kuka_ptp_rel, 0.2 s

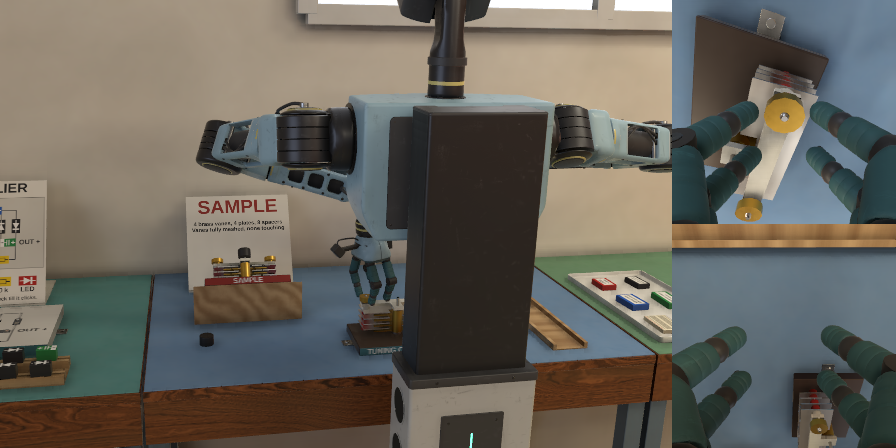R joints 61 76 -78 133 -103 78 56, 344 -240 158, 0 9 -100, -100 -1 0, 50, tips 18 -33 131, 19 33 131, -19 33 131, -19 -33 131. L joints 80 32 -112 127 -116 70 117, 294 51 98, 2 -8 -100, 96 29 0, 34, tips 19 25 131, 19 -25 131, -19 -25 131, -19 25 131. Torso joints 758. Base. Camera -1187 434 666, 95 -19 -26, -19 -98 2

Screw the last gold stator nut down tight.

R: PTP_REL {A1 -0.09, A2 -0.04, A3 -0.07, A4 -0.06, A5 -0.13, A6 -0.10, A7 0.00}
L: PTP_REL {A1 -0.43, A2 -0.04, A3 0.17, A4 0.00, A5 -1.08, A6 0.72, A7 6.55}
L: GRIP(33.9)
SET_torso({t1 0.8})
